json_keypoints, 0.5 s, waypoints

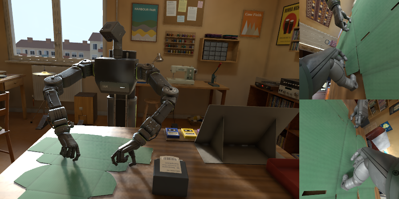R 673 -55 1, 22 -9 -97, 42 91 1, 30, tips 12 10 90, 13 68 91, 5 37 62, -9 33 55, -18 33 50. L 685 187 4, 37 -2 -93, -34 93 -15, 30, tips 13 -10 91, 13 -69 91, 5 -37 62, -8 -34 55, -18 -33 50. Base. Camera 1424 346 494, -96 -8 -25, -10 99 6
{"right": {"points": [646.3, -43.7, 117.7, 662.7, -77.6, 1.1, 683.4, -32.4, 1.5], "thumb": [12.2, 10.4, 90.5], "index": [12.9, 68.5, 90.9], "middle": [5.1, 36.9, 62.4], "ring": [-8.6, 33.4, 55.4], "little": [-17.6, 32.7, 50.3]}, "left": {"points": [640.6, 188.5, 115.6, 676.2, 210.0, 0.3, 693.2, 163.2, 7.8], "thumb": [13.3, -9.8, 90.8], "index": [12.8, -68.8, 91.4], "middle": [5.1, -36.6, 62.2], "ring": [-8.3, -33.9, 55.2], "little": [-17.9, -32.7, 50.0]}, "base": [0.0, 0.0, 0.000]}

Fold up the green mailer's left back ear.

{"right": {"points": [646.1, -44.2, 110.1, 662.0, -78.6, -6.6, 683.1, -32.1, -6.2], "thumb": [14.2, 8.4, 90.5], "index": [12.9, 69.3, 92.9], "middle": [5.1, 36.9, 62.3], "ring": [-8.6, 33.4, 55.2], "little": [-17.7, 32.7, 50.0]}, "left": {"points": [642.7, 185.4, 115.5, 677.9, 200.1, -1.0, 694.8, 154.3, 9.0], "index": [12.8, -68.0, 92.3], "middle": [5.1, -36.8, 62.2], "ring": [-8.4, -33.7, 55.3], "little": [-17.9, -32.8, 50.4]}, "base": [-0.3, -0.3, 0.000]}
